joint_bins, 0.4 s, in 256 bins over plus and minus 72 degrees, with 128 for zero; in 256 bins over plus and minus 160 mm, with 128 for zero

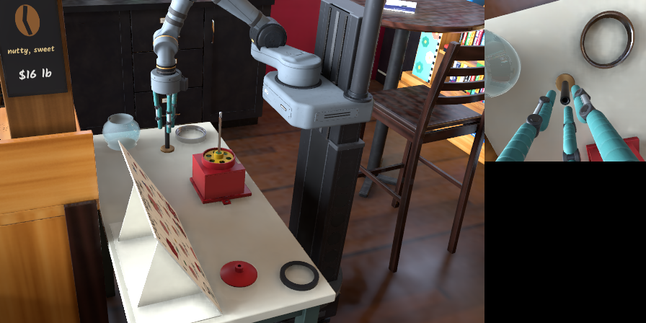R joints 71 -63 43 115 -7 25 -133, 450 -192 96, 0 0 -100, -87 -50 0, 34. Torso joints 792. Camera 845 1410 920, -34 -79 -50, -93 36 6

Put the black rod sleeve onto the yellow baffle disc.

128 128 132 128 129 124 129 67 128
